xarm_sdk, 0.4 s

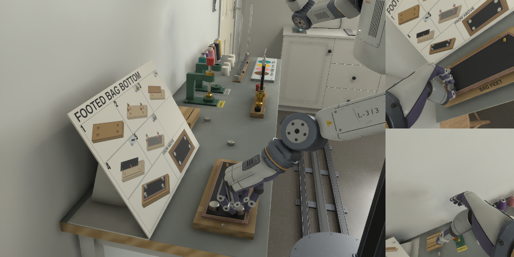R 544 -362 459, 49 66 -57, 75 -65 -11, 96, tips 15 -12 123, 21 106 124, 4 106 125, -13 107 122, -28 104 102. L 503 431 42, 0 0 -100, -100 8 0, 14, tips 16 -33 123, 23 -61 125, 7 -62 126, -10 -41 57, -21 -40 52. Base. Camera 576 1036 515, 5 -90 -43, -100 -6 2
right.set_servo_cartesian([544.3, -362.0, 458.6, -169.4, -54.3, 40.2])
right.set_gripper_position(850)
right.move_thumb(14.9, -12.0, 123.1)
right.move_index(21.1, 105.6, 124.2)
right.move_middle(3.9, 106.3, 125.3)
right.move_ring(-12.5, 106.7, 121.6)
right.move_little(-28.1, 104.4, 102.2)
left.set_servo_cartesian([502.8, 431.3, 42.4, 180.0, 0.1, -94.7])
left.set_gripper_position(123)
left.move_thumb(15.9, -32.8, 123.3)
left.move_index(23.3, -61.3, 124.5)
left.move_middle(6.6, -62.2, 125.6)
left.move_ring(-9.6, -40.9, 57.4)
left.move_little(-21.5, -40.5, 52.1)
base.move(0.0, 0.0, 0.0)

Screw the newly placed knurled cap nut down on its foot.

right.set_servo_cartesian([544.1, -361.7, 458.8, -169.5, -54.3, 40.3])
left.set_servo_cartesian([503.1, 432.6, 43.0, 180.0, 0.0, -116.1])
left.set_gripper_position(0)
left.move_thumb(14.2, -41.9, 121.3)
left.move_index(23.3, -57.8, 123.5)
left.move_middle(5.6, -55.2, 122.5)
left.move_ring(-10.6, -42.3, 55.9)
left.move_little(-21.5, -41.5, 50.9)
